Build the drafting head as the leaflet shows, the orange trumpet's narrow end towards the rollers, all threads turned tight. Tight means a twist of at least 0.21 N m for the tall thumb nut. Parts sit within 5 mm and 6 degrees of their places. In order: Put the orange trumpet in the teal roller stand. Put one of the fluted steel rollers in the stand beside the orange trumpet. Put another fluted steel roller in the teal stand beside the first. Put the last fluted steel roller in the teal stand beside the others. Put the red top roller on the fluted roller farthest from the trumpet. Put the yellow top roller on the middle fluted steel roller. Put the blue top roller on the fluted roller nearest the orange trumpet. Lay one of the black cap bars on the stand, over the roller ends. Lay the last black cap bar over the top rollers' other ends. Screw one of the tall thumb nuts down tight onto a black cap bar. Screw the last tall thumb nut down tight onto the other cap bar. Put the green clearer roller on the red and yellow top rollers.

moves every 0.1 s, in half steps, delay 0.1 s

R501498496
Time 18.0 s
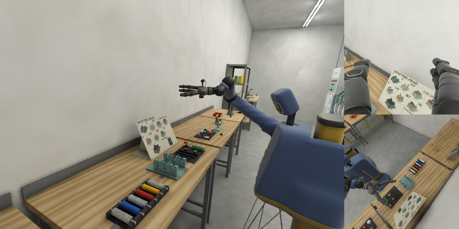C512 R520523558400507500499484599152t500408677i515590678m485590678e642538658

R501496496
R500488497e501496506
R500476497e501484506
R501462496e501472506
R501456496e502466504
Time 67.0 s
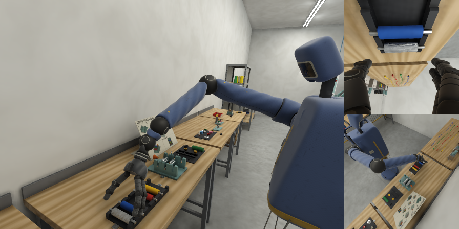C512 R457625401470577443584493447152t500412677i515587678m485587678e557508515

hold
hold
hold
R500500500
R502500501
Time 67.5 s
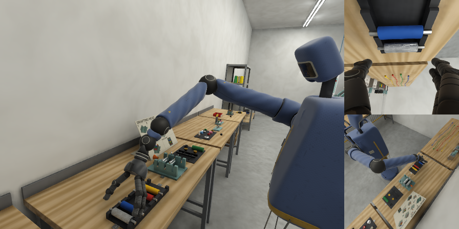C512 R456625401470577443584493446152t500412677i515587678m485587678e557508516

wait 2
R501498498
hold
R501506498
R501520498
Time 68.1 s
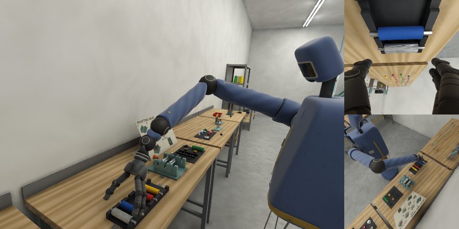C512 R456625401470577443584493446152t500412677i515587678m485587678e557508516

R500536500
R500546500
R500544500e491560513
R501538498e492558514
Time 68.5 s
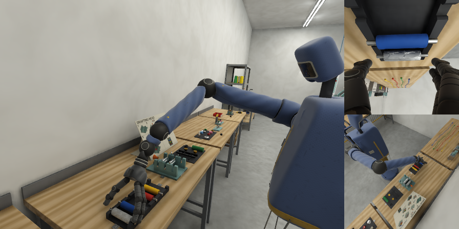C512 R456633401470577443584493446152t500412677i515587678m485587678e556513516

R502524501e496538509
hold
hold
hold
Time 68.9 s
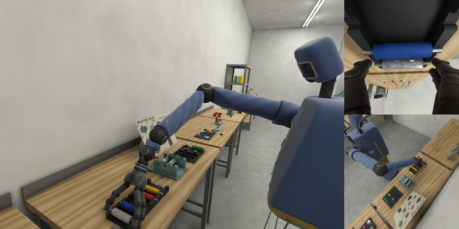C512 R456638401470577443584493446152t500412677i515587678m485587678e555520518

hold
Rt500509500i500491500m500491500
R501498498503500500500t500512500i500487500m500488500
R500498497504500498500t500511500i500488500m500488500
R500496497505500496500t500508500i500501500m500496500
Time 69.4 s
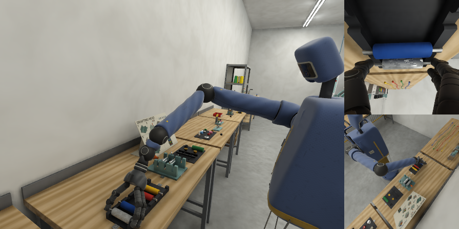C512 R456638401470577444584493446138t500419677i515580678m485579678e555520517

R500496500505500496500t500495500m500495500
R501496498504500498500t500499502i500492502m500497501
R503496500503500500500t500507503i500483503m500491502
Rt500519504i500479503m500486502
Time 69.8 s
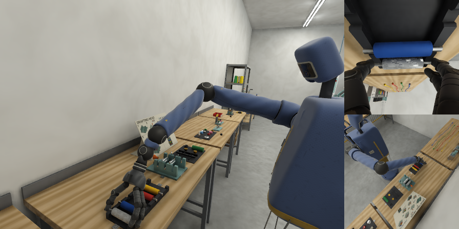C512 R456638401472579446584493446135t500419677i515581678m485572678e554518514

Rt500520503i500480502m500486501
Rt500521502i500478502m500488500
Rt500521502i500476502m500492500
R504498498t500521501i500473502
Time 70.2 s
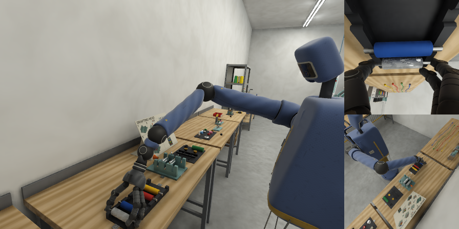C512 R456637401472580447584494446123t500423678i515579677m485558680e554518514

Rt500519501m500515498
Ri500471503m500515499
Rm500515499
Rm500513498
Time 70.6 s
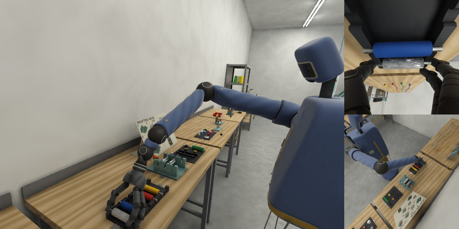C512 R456638401472580447584494446125t500425677i515580677m485565679e554518514

hold
Rm500508499
hold
Rm500503500
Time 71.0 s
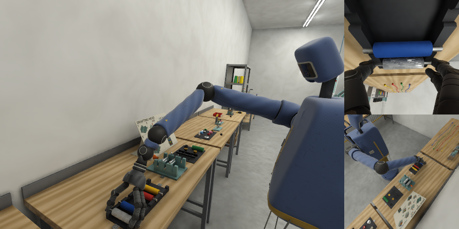C512 R456638401472580447584494446131t500425677i515580677m485577678e554518514

hold
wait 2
R503476500
R503452500
R500420500502506497500
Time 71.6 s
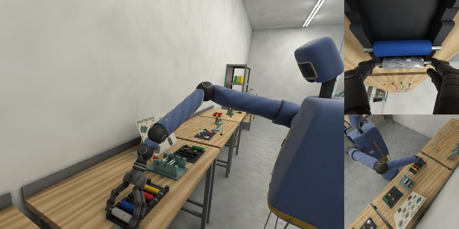C512 R456636401472580447584494446133t500424677i515580677m485580678e554518514

R503396502503514492500e516432494
R515382520505524489500e526414501
R530386544508532486500e537412517
R550422572509536484500e544430541
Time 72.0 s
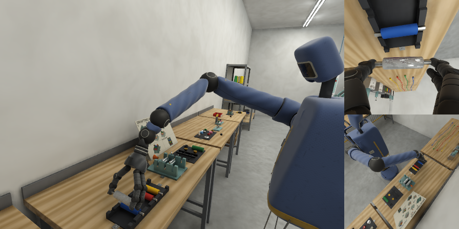C512 R458616404470583453576491436133t500424677i515580677m485580678e558504514

R564456597509542484500e547446555
R572482610509546484500e548458561
R574492611508550486500e547464558
R575496609508552486500e546466552
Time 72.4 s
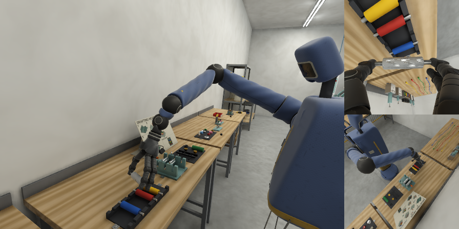C512 R470608424467589467551488415133t500424677i515580677m485580678e568491525

R574496606509554487500e545466544
R574496606510556490500e543468540
R575496609509556494500e544470538
R575496609508556496500e543472536
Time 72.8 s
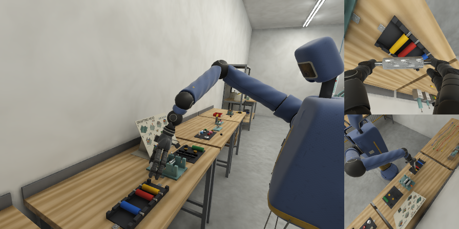C512 R485608448464592486514490401133t500424677i515580677m485580678e578484535

R573498608508554499500e543474533
R573498608507552500500e543476533
R572498610508552503500e543478536
R573498608507546505500e547482538
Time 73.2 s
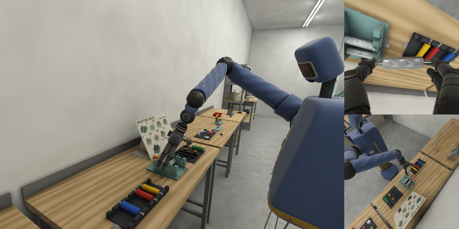C512 R499608471461592504476494403133t500424677i515580677m485580678e588477544

R572502607505542506500e547490541
R567512599505536506500e543498543
R557526582504528505500e530512538
R536542553503516502500e507524525
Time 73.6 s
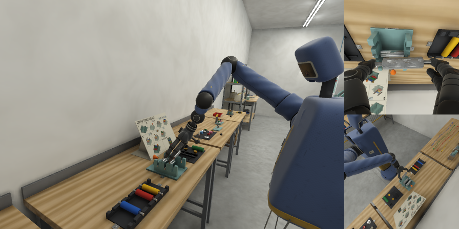C512 R513610494459590518450495414133t500424677i515580677m485580678e598475553

R517546522503508500500e486532512
R505532503e483524503
Re494510501
hold
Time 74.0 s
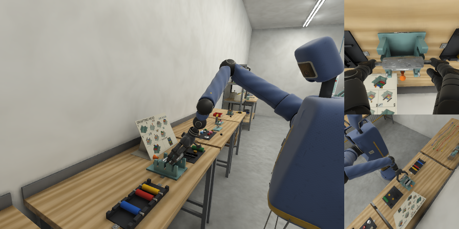C512 R516618499460589521445495416133t500424677i515580677m485580678e597479556

hold
hold
hold
R499496494
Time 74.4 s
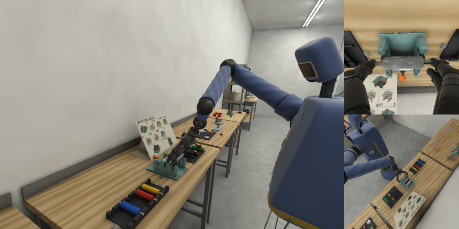C512 R516618499460589521445495416133t500424677i515580677m485580678e597479556

hold
hold
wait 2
R500498497
R498502499
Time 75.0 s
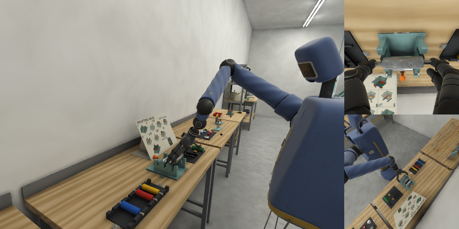C512 R516618499460589521445495416133t500424677i515580677m485580678e597479556

R498506499
R501506498
R502506497
R502504497499500502500
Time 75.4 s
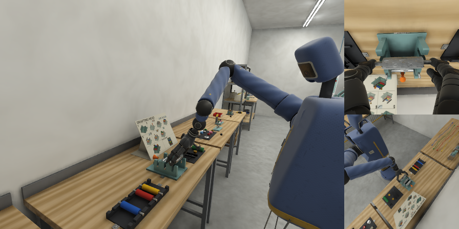C512 R516620499460589521445496416133t500424677i515580677m485580678e596481556

R501506496
R501506496
R501506496
R501506496
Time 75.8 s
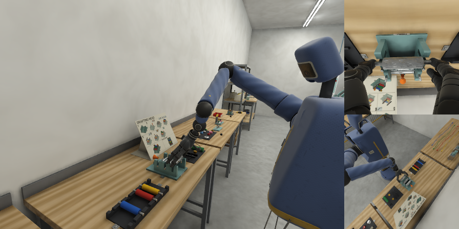C512 R516623499460589521445495417133t500424677i515580677m485580678e595483557

R502506497
R501506498e496508499
R501506498
R501506496
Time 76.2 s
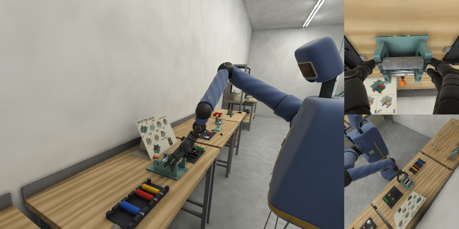C512 R516625499460589521445495417133t500424677i515580677m485580678e595484557

R502506497
R501506498
R501506498
R502506497
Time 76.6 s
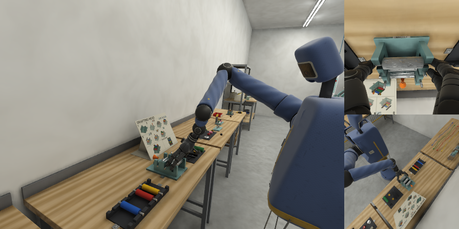C512 R516627499460589521445495416133t500424677i515580677m485580677e594486557

R502506497
R502506497
R501506498
R500506497
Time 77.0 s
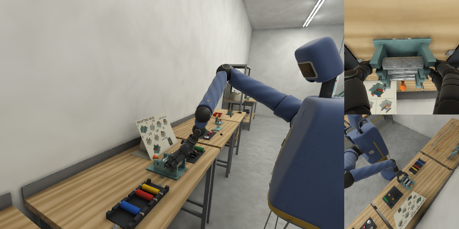C512 R516630499460589521445495416133t500424677i515580677m485580677e593488557

R501506496
R502506497
R502506497
R501506498e496508499
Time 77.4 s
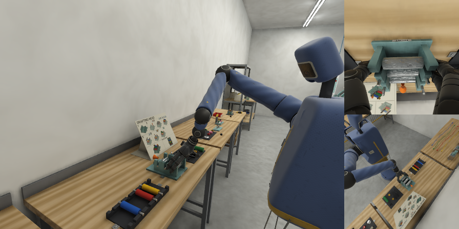C512 R516632499460589521445495417134t500424677i515580677m485581677e592490557

hold
hold
R501498496
hold
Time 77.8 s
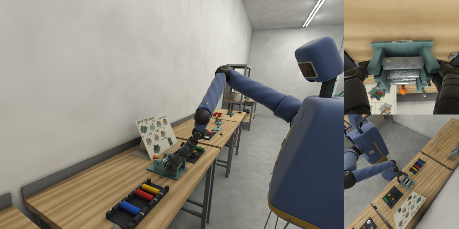C512 R516633499460589521445495417134t500424677i515580677m485581677e591490557

R500500497t500514502i500479503m500502500
R500498497t500505501i500493502m500501500
Rt500499500i500501500
R501496498t500498500i500502500m500501500
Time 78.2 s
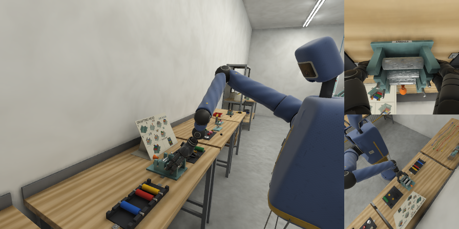C512 R516633499460589521445495416135t500424677i515580677m485582677e591490557

Rt500497500i500503500m500503500
R500494497t500496500i500504500m500505500
R501490496t500492500i500506501m500505500
R501472496t500493500i500503501m500502501
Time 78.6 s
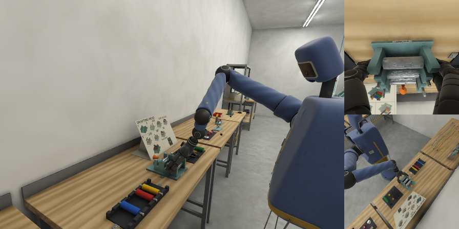C512 R516633499460589521445495416142t500420677i515584676m485585677e591490557

R500450497501498498500t500494500
R496420492500490497500m500499501e541452507
R490402483496480495500i500499501e555442509
R471406455496464492500m500499500
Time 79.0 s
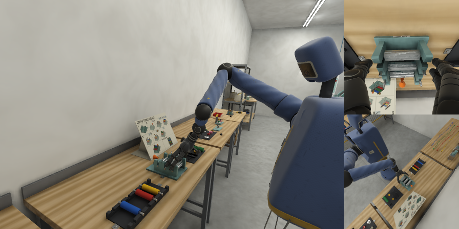C512 R515624499460589520448495415152t500412677i515588677m485587678e595484557

R450430425494448491500
R433464404493436493500i500499500e489516502
R426488394491428496500e476530500
R426502389489424502500e467546501
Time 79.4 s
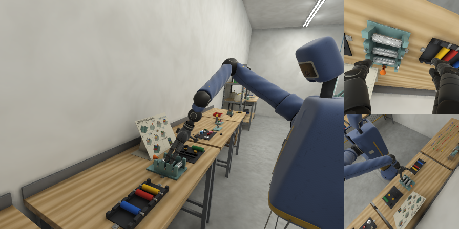C512 R505609482462592500485494401152t500412677i515587678m485586678e598479556

R428504390488422506500e464558506
R430504392486422512500e460562504
R428506390485422518500e458562497
R426508389485426524500e451566490
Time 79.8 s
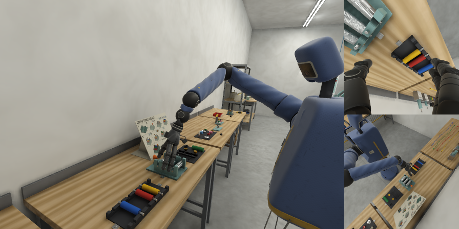C512 R492610462465590476533488406152t500412677i515586678m485586678e591486555

R428514393486434527500e447570485
R438536405487446525500e444580482
R451558424489456522500e450586487
R472566453490470517500e465580497
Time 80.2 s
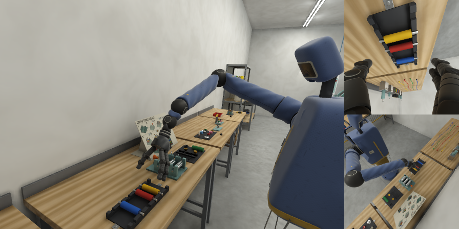C512 R478613440469582452574489434152t500412677i515586678m485586678e580499550

R489562480494484513500
R499540494497494508500
R501516498
hold
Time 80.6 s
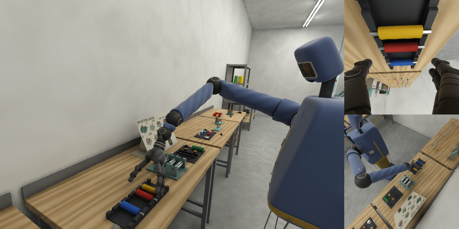C512 R474625434470577444584493446152t500412677i515586678m485586678e575510549

hold
hold
hold
R500514497
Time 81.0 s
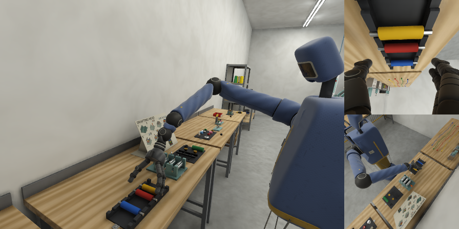C512 R474625434469577443584494446152t500412677i515586678m485586678e575511550

R500530497
R500542497
R498546499
R500542500e490532498
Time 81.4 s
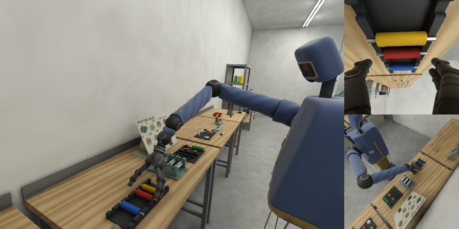C512 R474631434470577443584493446152t500412677i515586678m485586678e574515550

R501532498e492522497
R501514498500500500500e495510497
Re497508498
R500498497
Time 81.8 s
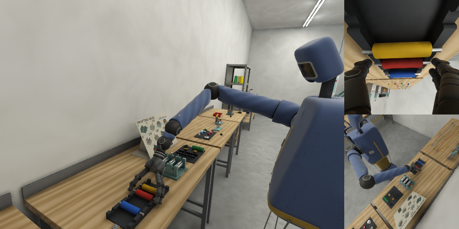C512 R474637434470576443584493446152t500412677i515586678m485586678e572519549

hold
Rt500504500i500495500m500496500
R500498497503500500500t500511500i500488500m500488500
R500498497504500498500t500511500i500488500m500488500
R500498497504500498500t500509499i500498500m500489500
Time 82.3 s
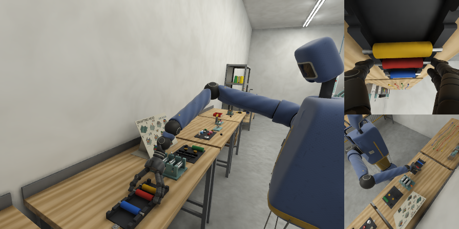C512 R474637434470577444584494446137t500419677i515579678m485578678e572519549

R500498497504500498500t500497500i500503500m500496500
R501496498505500496500t500499501i500495501m500499500
R500496497505500496500t500504502i500487502m500496501
Rt500516503i500482502m500489501
